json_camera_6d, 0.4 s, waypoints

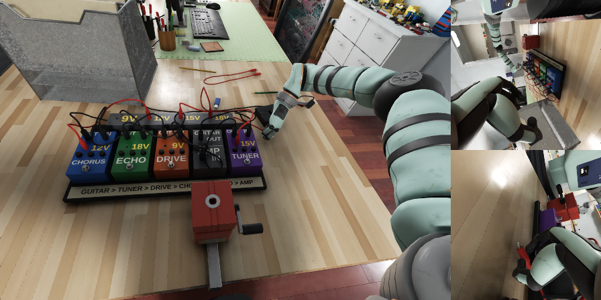R 128 -50 668, -39 49 78, -37 70 -62, 1, tips 17 29 90, 16 47 91, 5 38 53. L -560 9 159, -15 -19 97, -99 3 -14, 20, tips 13 -17 91, 14 -62 92, 5 -37 62. Base. Head -24 38. Camera 482, 10 -63 -77
{"right": {"position": [0.128, -0.050, 0.668], "rotation": [0.843, 0.529, 0.097, -0.366, 0.696, -0.618], "gripper": 0.001, "thumb": [0.017, 0.029, 0.090], "index": [0.016, 0.047, 0.091], "middle": [0.005, 0.038, 0.053]}, "left": {"position": [-0.560, 0.009, 0.159], "rotation": [0.006, 0.982, 0.188, -0.989, 0.033, -0.143], "gripper": 0.020, "thumb": [0.013, -0.017, 0.091], "index": [0.014, -0.062, 0.092], "middle": [0.005, -0.037, 0.062]}, "base": [0.000, 0.000, 0.000], "head": [-0.426, 0.668]}

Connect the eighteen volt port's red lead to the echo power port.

{"right": {"position": [0.143, -0.039, 0.661], "rotation": [0.716, 0.684, -0.137, -0.617, 0.530, -0.581], "gripper": 0.000, "thumb": [0.019, 0.039, 0.085], "index": [0.017, 0.039, 0.087], "middle": [0.005, 0.037, 0.054]}, "left": {"position": [-0.560, 0.009, 0.159], "rotation": [0.005, 0.982, 0.188, -0.989, 0.032, -0.143], "gripper": 0.019, "thumb": [0.013, -0.017, 0.091], "index": [0.014, -0.062, 0.092], "middle": [0.005, -0.037, 0.063]}, "base": [0.000, 0.000, 0.000], "head": [-0.426, 0.668]}
